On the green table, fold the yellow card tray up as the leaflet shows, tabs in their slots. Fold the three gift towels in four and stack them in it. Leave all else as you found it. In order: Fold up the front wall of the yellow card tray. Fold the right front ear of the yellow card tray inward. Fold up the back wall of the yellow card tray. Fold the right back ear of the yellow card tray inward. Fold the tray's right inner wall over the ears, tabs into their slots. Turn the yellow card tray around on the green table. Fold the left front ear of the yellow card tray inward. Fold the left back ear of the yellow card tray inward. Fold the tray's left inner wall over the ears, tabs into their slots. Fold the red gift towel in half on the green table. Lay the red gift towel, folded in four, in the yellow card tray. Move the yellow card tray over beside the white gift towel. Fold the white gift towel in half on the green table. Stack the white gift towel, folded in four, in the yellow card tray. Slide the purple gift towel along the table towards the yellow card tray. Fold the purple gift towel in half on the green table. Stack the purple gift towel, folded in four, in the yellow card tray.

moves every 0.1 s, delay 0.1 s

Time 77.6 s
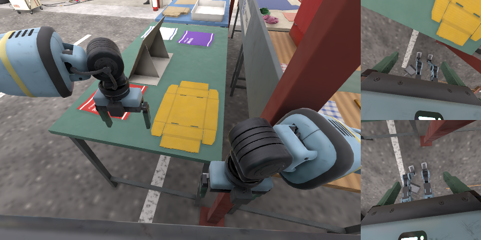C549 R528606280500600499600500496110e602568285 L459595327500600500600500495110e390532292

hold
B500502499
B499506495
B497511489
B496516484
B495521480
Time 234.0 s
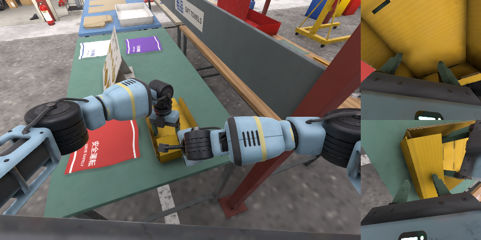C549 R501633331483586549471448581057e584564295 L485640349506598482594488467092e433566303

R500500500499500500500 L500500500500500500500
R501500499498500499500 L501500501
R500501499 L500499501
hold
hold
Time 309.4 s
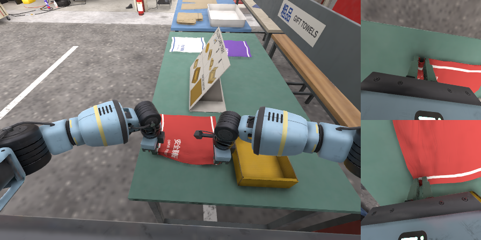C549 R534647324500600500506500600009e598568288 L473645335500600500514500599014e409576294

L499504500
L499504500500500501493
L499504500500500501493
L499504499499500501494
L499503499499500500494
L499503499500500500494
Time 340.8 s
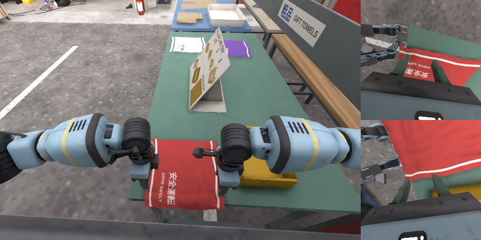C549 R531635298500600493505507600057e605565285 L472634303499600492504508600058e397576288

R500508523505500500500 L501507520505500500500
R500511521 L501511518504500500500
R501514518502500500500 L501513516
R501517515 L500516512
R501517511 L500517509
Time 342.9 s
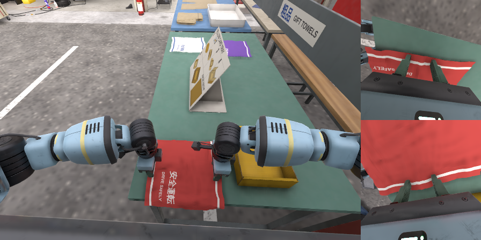C549 R532647313500600500505500600050e600569287 L472645316500600500504500600050e400579289

R500503500500500500495 L500503499500500500495
R500503500500500500503
R500503500500500500494 L499503500500500500493
R501502500
hold
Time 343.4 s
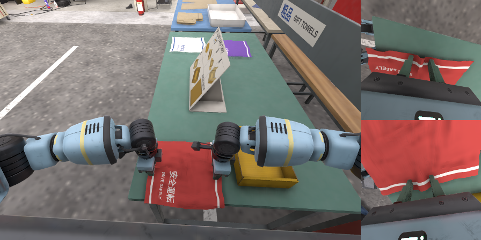C549 R532646313500600500505500600039e600569286 L472645316501600500504500600039e400579289

L499502500
R500503500500500500494 L499502500500500501495
hold
R500502500500500500494 L500503500500500500494
hold
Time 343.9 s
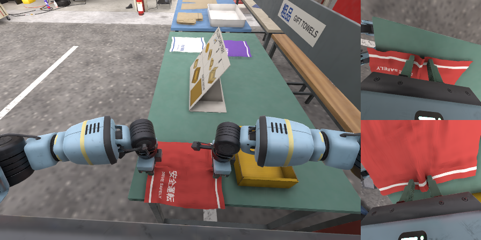C549 R532646313500600500505500600027e600569286 L472645316500600500504500600028e400579289

R500503500
hold
R501503500500500500495 L499503500500500500494
hold
R500503500500500500493 L500503500500500500494
hold
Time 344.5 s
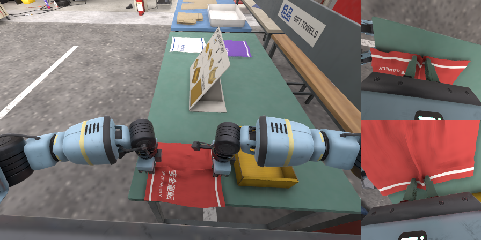C549 R532646313500600500505500600022e600569286 L472645316500600500505500600022e400579289

R500503500500500500494 L499504500499500500493
hold
R501503500500500500495 L499503500500500500495
R501503500500500500495 L499503500500500501495
hold
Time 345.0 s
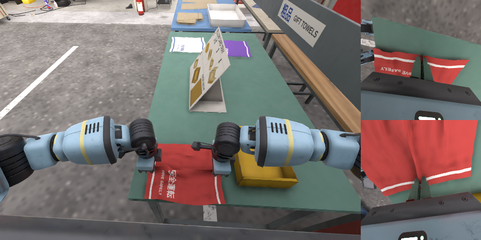C549 R532646313500600500505500600003e600569286 L472645316501600500505500600003e400579289

hold
hold
hold
hold
hold
hold
hold
hold
hold
hold
L500504500
hold
R500504499 L499503500
hold
hold
R501503499
hold
hold
hold
hold
hold
hold
hold
R500504500
hold
hold
R501503500
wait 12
L499504500
hold
L499503500
R500504500
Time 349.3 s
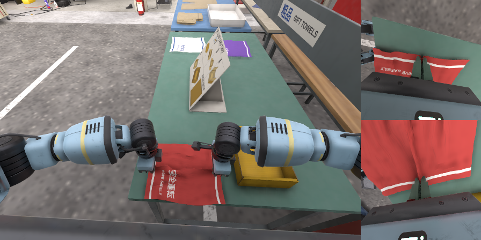C549 R532647313500600500505500600003e600569286 L472645316500600500505500600003e400579289

hold
R501503499
hold
R500503500
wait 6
R501495499 L499495499
R501486498 L499487498
R501480498 L499480499
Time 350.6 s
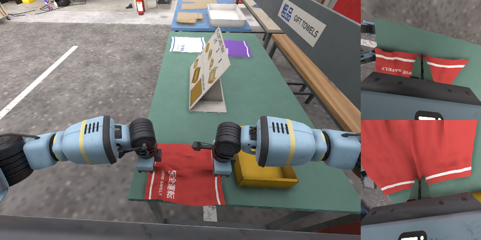C549 R532645312500600500505500600003e601569286 L472644315500600500505500600003e400579288

R501480497 L499480497
R500481497 L499481496
R500481497 L500481497
R500481497 L500481497
R500481496 L500481496
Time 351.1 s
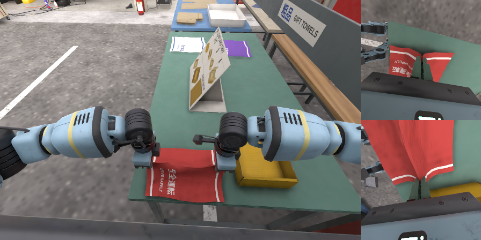C549 R532634311500600500505500600003e603564286 L472632314500600500505500600003e398574290

R500481495 L500480496
R500480496e502487502 L501480496
R500481496 L500481496
R500481496 L500481497
R500481496 L500481496
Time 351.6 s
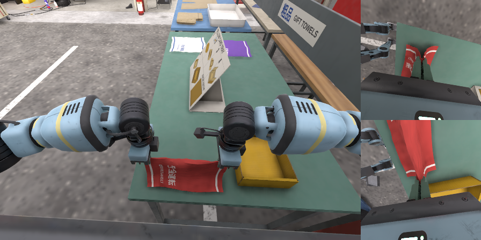C549 R532623309500600500505500600003e605558287 L472622312500600500505500600003e397570291

R500481496 L500481496
R500481495 L500481496
R500482496 L500482496
R500489498 L500489497
hold
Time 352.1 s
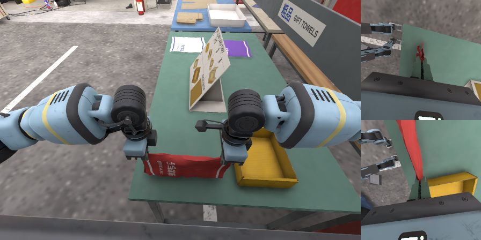C549 R532612307500600500505500600003e606553287 L472611310500600500505500600003e397566293

hold
hold
L500500500
hold
hold
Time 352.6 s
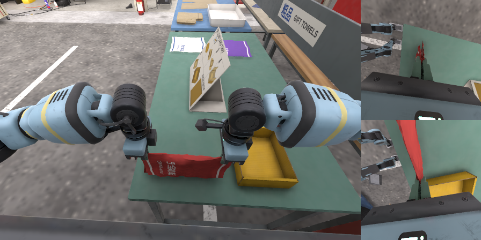C549 R532612307500600500505500600003e606553287 L472611309500600500505500600003e397565293

hold
hold
hold
hold
hold
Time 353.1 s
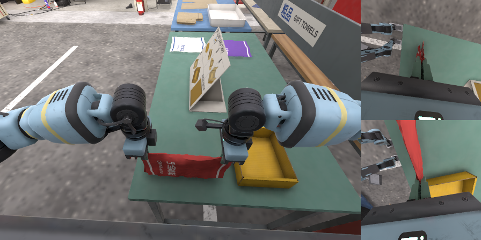C549 R532612307500600500505500600003e606553287 L472611309500600500505500600003e397565293

hold
hold
hold
hold
R499504507499499499500 L499504508
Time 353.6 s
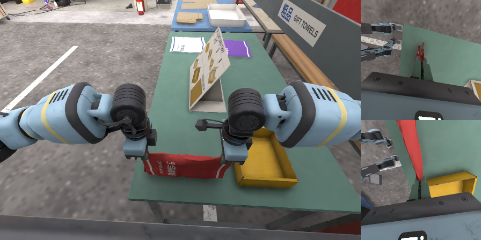C549 R532612307500600500505500600003e606553287 L472611309500600500505500600003e397565293

R498508515 L499508515499499499500
R498510518498500500500 L499510518498499499500
R499510517498500501500 L500509518498500500500
R500510516498500500500 L501509517498501500500
R501510516497500500500 L501510516497500500500
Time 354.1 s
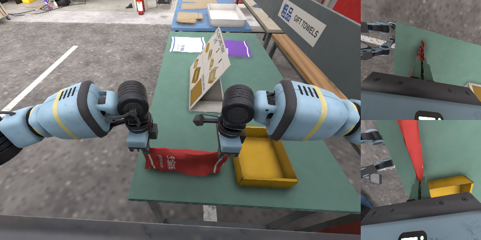C549 R531617315500600497504503600003e603555289 L471615317500600497504503600003e398566293

R500510516497500500500 L500511516497500500500
R501511516497500500500 L501512516497500500500
R501512515497500500500 L501512515497500500500
R501513515497500501500 L501512515497500500500
R500513514497500501500 L501513514497500500500
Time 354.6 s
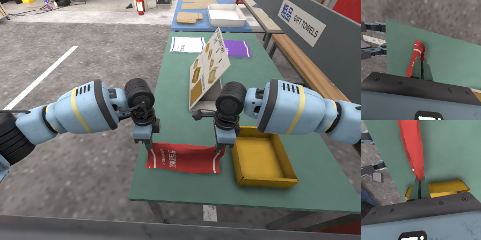C549 R532623323500600490504510599003e598558291 L472622326500600491504509599003e402568295

R500513514497500500500e488503504 L500514514497500500500
R501514514496500500500e487503505 L500514514496500500500
R500513514496500500500 L500513514496500501500
R501515513497500500500 L501514513497500501500
R501513514497500500500 L501512514497500500500
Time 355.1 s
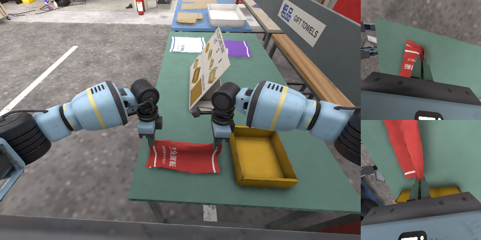C549 R532631331500599483504517598003e592561293 L472630334499599483504517598003e409570297

R500513513497500500500 L500513513497500500500
R500514513497500500500 L500514514497500500500
R501514514497500500500 L501514514497500500500
R501513514496500500500 L501513514497500500500
R500513514496500500500 L501513514496500500500
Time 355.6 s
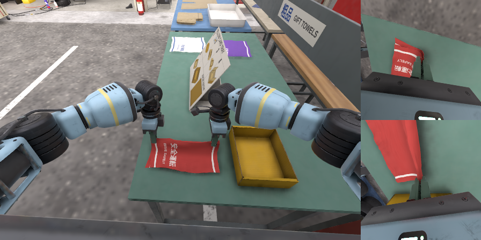C549 R533638339500597477504523597003e583565295 L472637341499597477505523597003e418572299

R500513513496500501500 L501512513496500500500
R500508508 L500508508
L500502503
hold
hold
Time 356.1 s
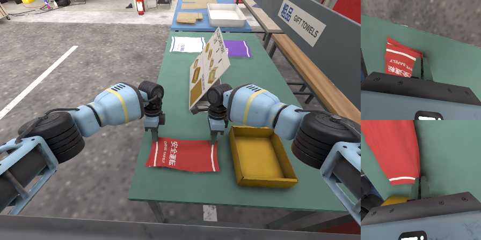C549 R533642343499596472504528596003e573568296 L473641346500596472505528596003e428572300

hold
R500500501500500500522 L500500501500500500522
R500499501500500500537 L500499501500500500537
R500498501 L500498501
R500496502500500500522 L500496502500500500527
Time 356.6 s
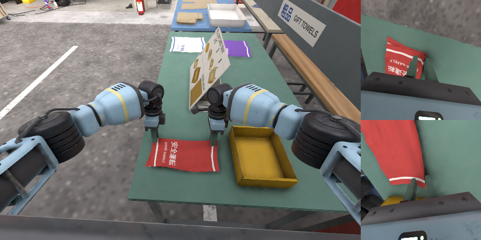C549 R533642343499596472504528596030e573568296 L473641346499596473505527596026e428572300

R500489504 L500489504
R500483505500501499503 L501483506500499501503
R498483501503505498500 L502484504501494502500
R496487495506510498503 L504487502502489502503
R496488493507512498500e522491498 L505489501503487503500
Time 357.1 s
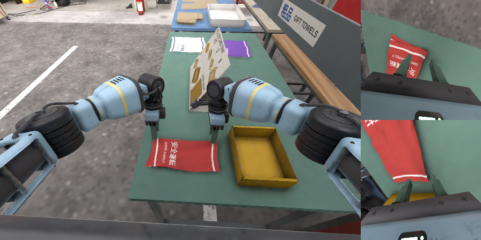C549 R532635344499597475509525596051e575565297 L473634348499596473498526596051e428569301

R495489493507513498503 L506490501503487503503
R494492492506513497500 L505492501503487503500
R493495492506513497500 L505494500502487503500
R493496492506513498500 L506496500502487503500
R493499491505513499500 L506498500502487503500
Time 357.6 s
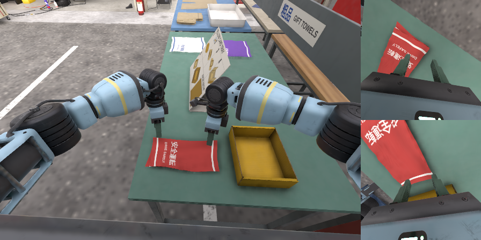C549 R529631340500599489534511594054e584561296 L476630349500598478473521594054e427568302

R493501491505513500500 L507500500502487503500
R492500491505513500503 L507500500501487502503
R492500491504514500500 L508500499501486502500
R491500491504514500500 L508500499501486502500
R491500491504514501500e503499499 L508500499501487502500
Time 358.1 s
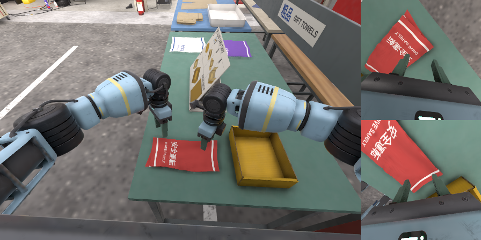C549 R524631335499600498557502582057e588562294 L480630348500598481448516584057e428568302

R491500490505514501500 L508500499501487502500
R491500490505514500500 L509500498501487503500
R491501491504513500500 L509500498501487503500
R491500491504513500500 L509500498501487502500
R490500491504514500500 L509500498501486502500
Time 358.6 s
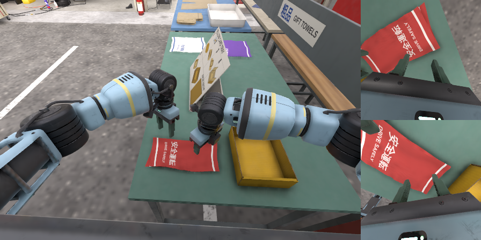C549 R519631330499600508576496565057e589563294 L485630348500599483428512569057e431568302

R490500492504514500500 L509500498501486502500
R490500492505514501500 L510500499501487502500
R489500492504514502500 L511501499501487503500
R489501492503514502500 L511501498501487503500
R489502493503514502500e493504502 L511502498501487502500
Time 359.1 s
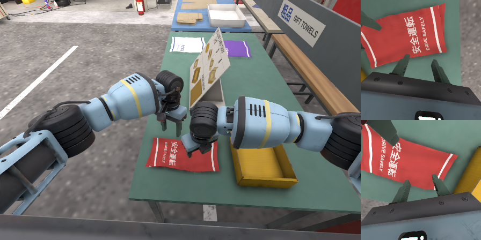C549 R514631325500599516591493542057e586565294 L491630347500599485412507548057e434569302

R488503493503513503500e493504501 L511503498500486501500
R488504493503513503500 L512504497500486502500
R488504493503514503500 L513504498501487502500
R488505493503514503500 L514506496501487502500
R487505494503514503500 L513505497501486502500
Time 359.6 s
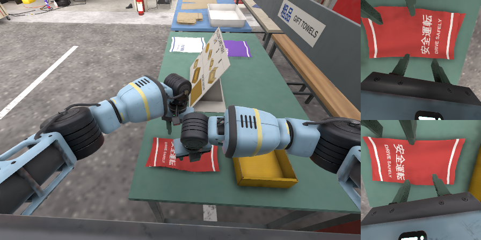C549 R507633321500598521599496516057e582569294 L497632345500599485403504524057e440570301

R487505494503514503500 L513506498500487502500
R488505494503513502500 L513506498500488502500
R493503496502508501500 L508503498501492501500
L503501499
hold
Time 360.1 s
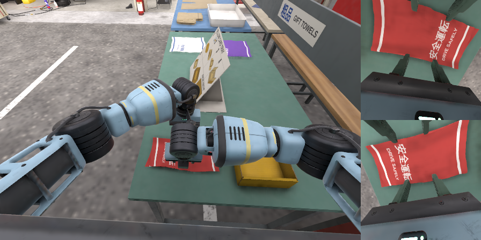C549 R502635319502597526600500495057e576574293 L503634344500599486400500504057e445571300

hold
R500509502 L500509500
R500517502499500500500 L500517499
R500520502 L499520499
R500518502499500500500e498505499 L500517500
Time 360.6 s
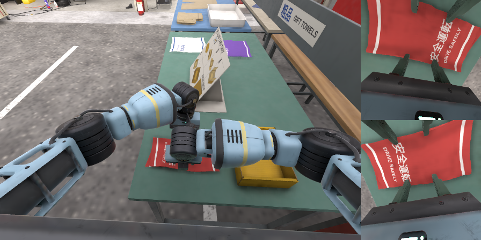C549 R502640319502597525600499496057e576576293 L503639344500599486400500504057e446573300

R500512501 L500511499
L500504500
hold
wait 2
R500501500 L500501499
R500502500 L500503499
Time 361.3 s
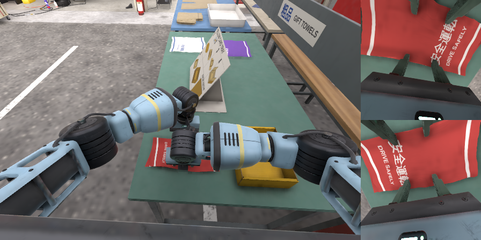C549 R502644319502597524600499496057e575577292 L503643344500599486400500504057e448574299

R500503501 L500504500
R500503501 L500503500
R500503501 L500503499
R500503500 L500503499
R500503500 L500503500
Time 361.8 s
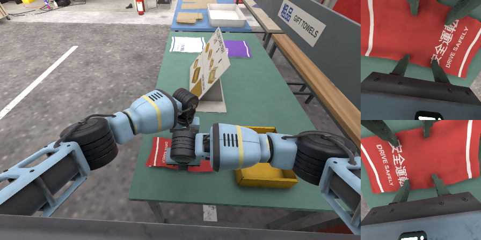C549 R502645320502597524600499496057e575578292 L503644343500599486400501504057e448575298

R500503501500500500493 L500503500500500500493
R500504501 L500504499
L500504499
R501503500
R501503500500500500495 L500504500499500500494
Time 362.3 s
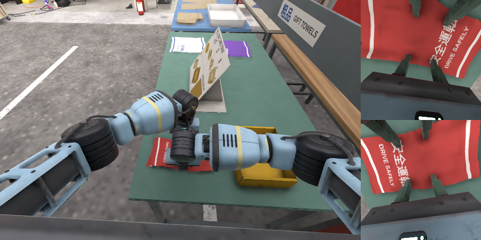C549 R502646320502597524600499496050e575578292 L503645344500599487400500504051e448576298

hold
R501504500499500500493 L499504500500500500494
L499503500
R501503501500500500494 L499503500499500500494
hold
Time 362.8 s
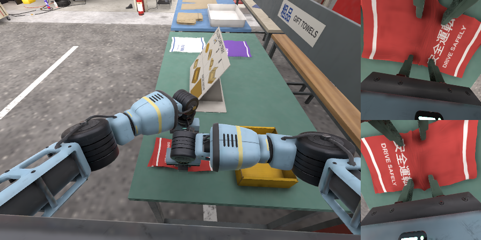C549 R502646320501597524600500496039e575578292 L503645343500599487400500504039e448576298

R501503500500500500494 L500503500500500500493
L500502500
R501503500500500500494 L499502500500500500494
L499503500
R500503500499500499494 L500503500500500500494
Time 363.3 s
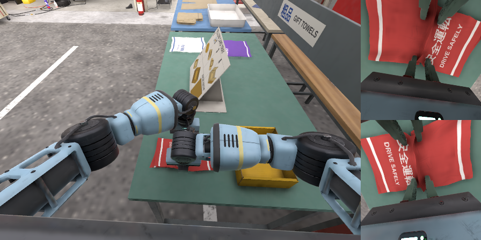C549 R502646320501597525600500496022e575578292 L503645343500599486400500504022e448576298

hold
R500503500500500500493 L500503500500500500494
R501503500
R501503500500500500495 L500503500499500500494
R501504500500500500495 L499503500499500500494
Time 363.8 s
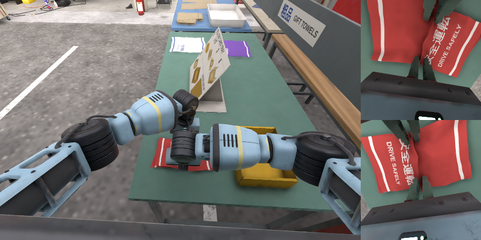C549 R502646320501597524600500496010e575578292 L503645343500599487400500504012e448576298

R500504500 L499504500500500500500
hold
L499503500
R501503500 L499503500500500500490
hold
